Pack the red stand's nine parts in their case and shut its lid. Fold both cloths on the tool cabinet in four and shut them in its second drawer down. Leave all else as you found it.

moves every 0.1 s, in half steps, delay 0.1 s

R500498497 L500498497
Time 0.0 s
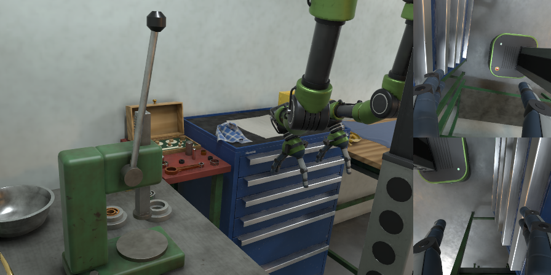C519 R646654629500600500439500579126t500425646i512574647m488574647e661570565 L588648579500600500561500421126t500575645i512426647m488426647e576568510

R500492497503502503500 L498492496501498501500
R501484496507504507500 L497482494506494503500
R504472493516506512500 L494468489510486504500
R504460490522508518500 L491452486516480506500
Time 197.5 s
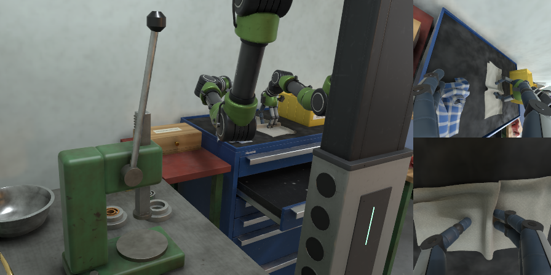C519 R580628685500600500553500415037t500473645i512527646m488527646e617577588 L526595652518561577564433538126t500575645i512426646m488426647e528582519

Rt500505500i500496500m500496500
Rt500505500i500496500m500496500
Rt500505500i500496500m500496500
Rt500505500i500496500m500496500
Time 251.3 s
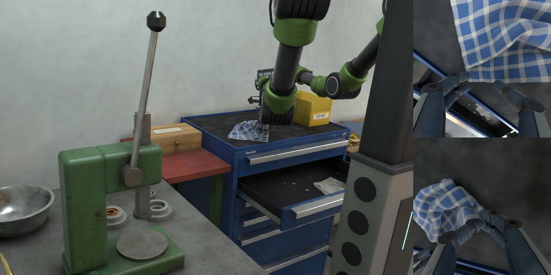C519 R580618674478598499572517567000t500495645i512503647m488503647e632564604 L570621639500600498535502594040t500529646i512472647m488472647e560573537

R498514487493500513500 L503522494500490500500
R497516486493500513500 L503524494500490500500
R497516486492500514500 L503524494501492501500
R498516487492500512500 L501524496501492501500
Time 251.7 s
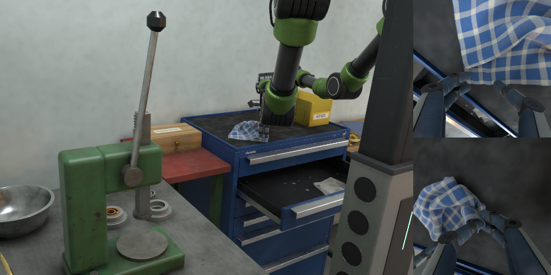C519 R579621673472596496571524567000t500495645i512503647m488503647e634564604 L571625638500600498530502595040t500529646i512472647m488472647e560573536

R500514489493500510500 L501522496
R498510490495500509500 L500516497
L500510497
hold
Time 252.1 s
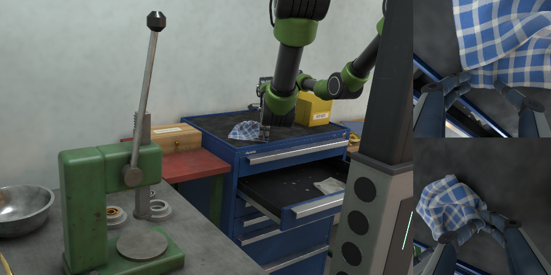C519 R579623671466594492569531566000t500495645i512503647m488503647e635564605 L571628638499600498527502596040t500529646i512472647m488472647e561574536

hold
hold
Lt500496500i500505500m500505500
Lt500495500i500506500
Li500506500m500506500
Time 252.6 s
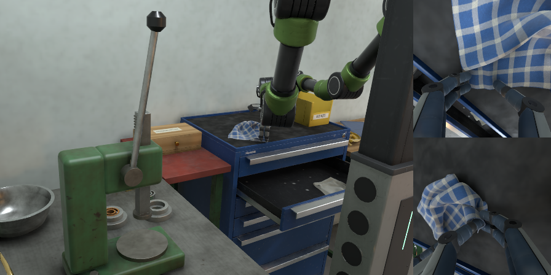C519 R579624671465593492569531565000t500495645i512503647m488503647e635564605 L571628638499600499527502596036t500527645i512474647m488474647e561574536

Lt500496501i500506500m500506500
Lt500496501i500506500m500505500
Lt500495500i500506500m500506500
Lt500494500i500506500m500506500
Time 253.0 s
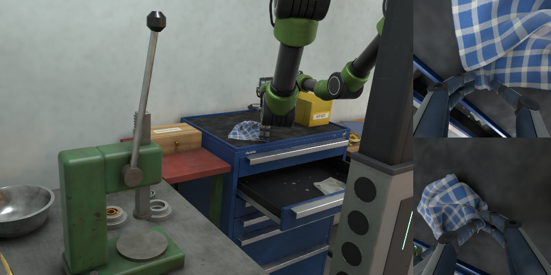C519 R579624671465593492569531565000t500495645i512503647m488503647e635564605 L571628639499600499527502596024t500522646i512481647m488481647e561574536

Lt500494500i500506500m500506500
Lt500495500i500506500m500506500
Lt500495500i500506500m500506500
Lt500495500i500506500m500506500
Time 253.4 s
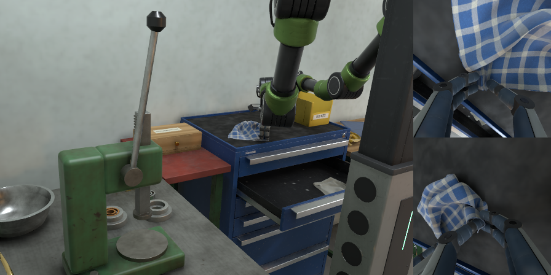C519 R579624671465593492569531565000t500495645i512503647m488503647e635564605 L571628638499600499527502596011t500515646i512487647m488487647e561574536

Lt500495500i500506500m500506500
Lt500495500i500506500m500506500
Lt500495500i500506500m500506500
Lt500495500i500506499m500506499
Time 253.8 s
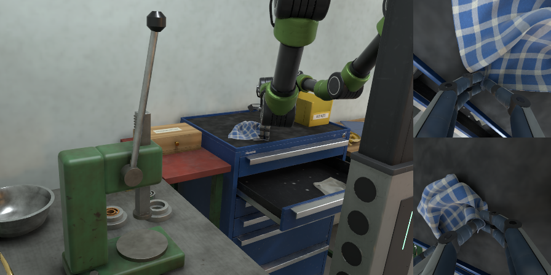C519 R579624671465593492569531565000t500495645i512503647m488503647e635564605 L571628638499600498527502596000t500510646i512493647m488494647e561574536

Lt500498499i500504499m500504499
Lt500488494i500510495m500510495
Lt500479489i500518491m500517491
Lt500472484i500523488m500522488
Lt500473484i500522488
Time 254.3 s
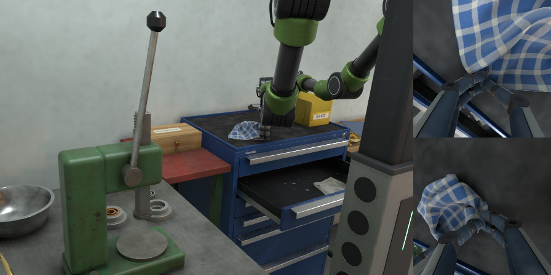C519 R579624671465593492569531565000t500495645i512503647m488503647e635564605 L571628638499600498527502596000t500509645i512496647m488496647e561574536

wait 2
R501494496501500499500 L498494496501502499500
R503488494503498497500 L497488497501504499500
R504482490505498494500 L494476497504506496500
R507478487508498494500 L491468497504508496500
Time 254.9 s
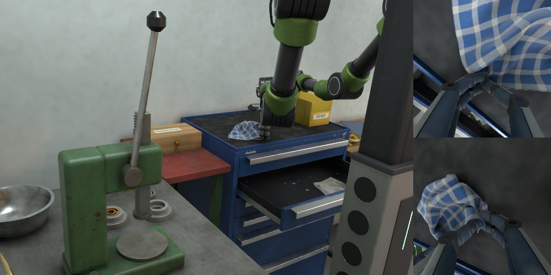C519 R579623671466594492569531566000t500495645i512503647m488503647e635565605 L571628638500600499528501596000t500508645i512496647m488496647e560574535

R508472483510498495500 L487462496508512497500
R509468478510496495500 L483460495508516500500
R509466478511496497500 L479460494510520501500
R509468478513496495500 L477460495510522501500
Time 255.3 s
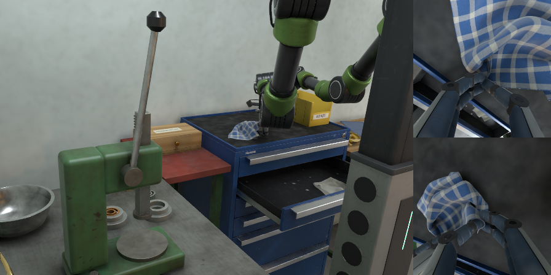C519 R580619669469595496569526568000t500495645i512503647m488503647e635568600 L569623638501600502533498594000t500508645i512496647m488496647e559575534

R511470480514496497500 L476462494509522503500
R509470481514496497500 L474462495510520504500
R509470481513496498500 L476462494510520504500
R509468478513496498500 L477462495511520502500
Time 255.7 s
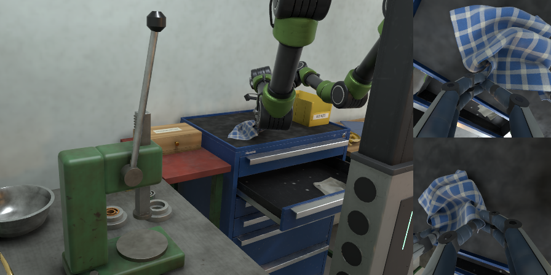C519 R582615667471596502568519571000t500495645i512503647m488503647e637571595 L566617638500600507544493589000t500508645i512496647m488497647e557576532

R509470478513496498500 L476462494510522501500
R509470478513496495500 L477462495510522501500
R508474483511496497500 L480468495509518503500
R505480486508498497500 L483474495507514501500
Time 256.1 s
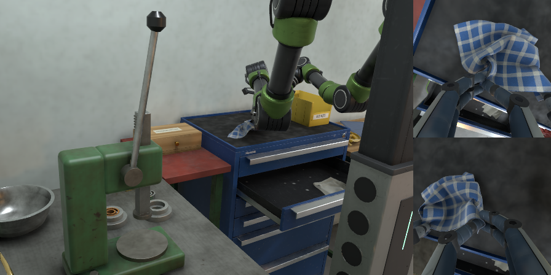C519 R583610664472596508566513574000t500495645i512503647m488503647e638574591 L562611638501599513554489583000t500508645i512496647m488497647e556576531

R503486491 L490484496
hold
R501496496
hold
